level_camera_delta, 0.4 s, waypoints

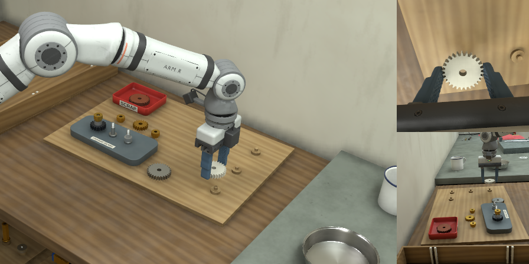R 111 869 1207, 0 100 1, 57 0 82, 56. Base. Camera 948, 5 54 84, 100 -9 0

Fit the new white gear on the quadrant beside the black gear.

R376481582500501500490 B500500500
